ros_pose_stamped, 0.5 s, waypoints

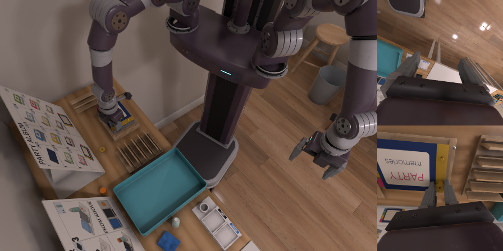R 449 -250 866, 0 0 -100, 4 100 0, 22. L 302 453 1110, 0 0 -100, 0 100 0, 94. Base. Camera 778 296 1765, -48 -27 -83, -56 82 6
right_pose: {position: {x: 0.4491, y: -0.2503, z: 0.8664}, orientation: {x: -0.021, y: -1.000, z: 0.000, w: 0.002}}
right_gripper: {position: 0.0224}
left_pose: {position: {x: 0.3021, y: 0.4531, z: 1.1097}, orientation: {x: 0.000, y: -1.000, z: 0.001, w: 0.001}}
left_gripper: {position: 0.0940}
base: {forward: 0.0000, left: 0.0000, turn_left: 0.000}

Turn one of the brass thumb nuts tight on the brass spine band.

right_pose: {position: {x: 0.4488, y: -0.2498, z: 0.8675}, orientation: {x: -0.553, y: -0.833, z: 0.001, w: 0.001}}
right_gripper: {position: 0.0000}
left_pose: {position: {x: 0.3020, y: 0.4532, z: 1.1097}, orientation: {x: 0.000, y: -1.000, z: 0.000, w: 0.000}}
base: {forward: 0.0004, left: 0.0003, turn_left: 0.000}
